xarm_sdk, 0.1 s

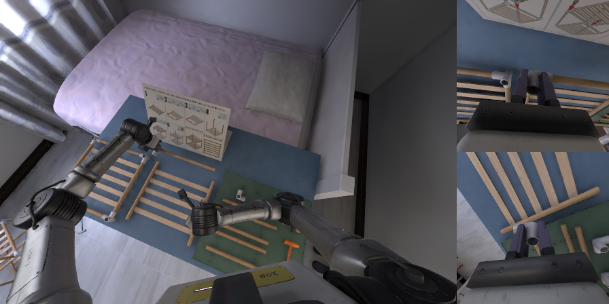R 230 114 128, 15 28 -95, 69 -71 -11, 20. L 570 296 88, 0 -1 -100, -50 -87 0, 20. Base. Camera 215 -9 784, 36 -6 -93, -17 -98 0
right.set_servo_cartesian([229.7, 114.1, 128.3, -173.6, -17.5, 42.3])
right.set_gripper_position(180)
left.set_servo_cartesian([570.4, 296.1, 88.3, 179.7, -0.2, -29.7])
left.set_gripper_position(180)
base.move(0.0, 0.0, 0.0)

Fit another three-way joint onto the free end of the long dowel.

right.set_servo_cartesian([278.9, 69.2, 115.1, -164.8, -17.1, 18.9])
right.set_gripper_position(0)
left.set_servo_cartesian([570.3, 295.0, 88.2, 179.6, -0.1, -29.7])
left.set_gripper_position(5)
base.move(0.1, 0.0, 0.0)
